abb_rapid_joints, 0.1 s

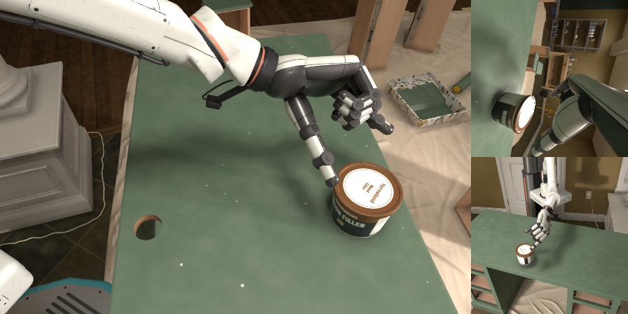R joints 33 26 101 87 -33 -121, 581 -523 938, -25 -79 -55, 96 -30 -1, 92, tips 20 -12 176, 21 141 178, 9 62 104, -14 57 91, -30 55 83. Torso joints 428. Camera 151 -553 1388, 55 34 -77, 49 -87 -4
MoveAbsJ [33.2,26.4,100.7,86.8,-33.4,-120.9], vmax, fine, tool0;
g_MoveTo 91.9;
Set_thumb [20.4,-11.6,176.4];
Set_index [21.4,141.2,178.5];
Set_middle [9.1,61.9,104.3];
Set_ring [-14.2,57.1,90.9];
Set_little [-30.4,55.5,83.4];
Set_torso [427.8];

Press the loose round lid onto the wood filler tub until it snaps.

MoveAbsJ [30.0,23.2,100.8,96.1,-36.2,-127.6], vmax, fine, tool0;
g_MoveTo 91.7;
Set_thumb [20.6,-11.6,176.8];
Set_index [21.5,143.7,177.7];
Set_middle [9.1,62.0,104.5];
Set_ring [-14.2,57.1,93.9];
Set_little [-29.9,55.6,84.8];
